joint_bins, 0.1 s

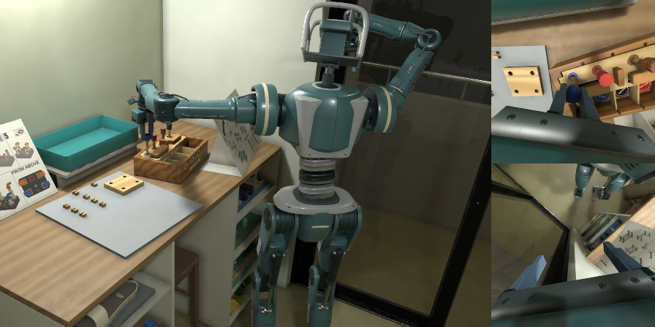R joints -21 142 60 103 -37 98 -145, 329 -172 472, 0 1 -100, -34 94 1, 110. L joints 94 94 -97 82 -90 87 22, 338 624 162, 0 1 -100, 57 -82 -1, 24. Torso joints 490. Base. Camera -1376 524 869, 89 -17 -43, -15 -99 7

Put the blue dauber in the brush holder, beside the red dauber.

128 128 128 128 128 128 128 255 127 128 127 128 128 126 128 0 128 128 128 128
